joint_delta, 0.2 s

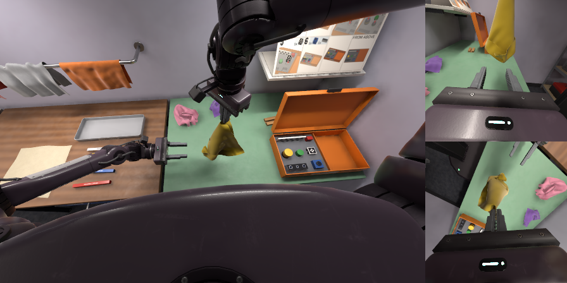R joints 133 26 -112 119 -70 32 56, 385 -70 356, 0 0 -100, 81 58 0, 2. L joints 39 61 -83 95 -14 51 34, 387 91 142, -1 -99 -12, -100 1 0, 44. Torso joints 797. Base. Head -6 62. Camera 118 -5 709, 47 -5 -88, -10 -99 0

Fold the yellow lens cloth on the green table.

R499500500498499501498498 L500500500500501499500500 B500500500
